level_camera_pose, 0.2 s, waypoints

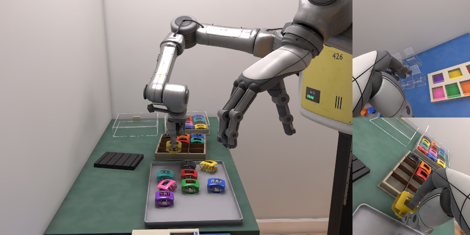R -18 473 1210, -1 100 -4, 5 4 100, 0, tips 17 40 134, 17 63 135, 7 49 67, -11 47 60. L 133 201 565, 0 100 0, 94 0 34, 104, tips 9 10 133, 25 -112 135, 7 -113 135, -11 -113 131. Base. Camera 566, -1 29 96, 100 2 0
R495618552499600496505504600000t500500500i500500500m500500500r500500500 L533550391500600500594500534104t500500500i500500500m500500500r500500500 B500500500

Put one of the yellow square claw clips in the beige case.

R493618569499600497505503600000t501511496i502490497r500499500 L533550391500600500594500535104
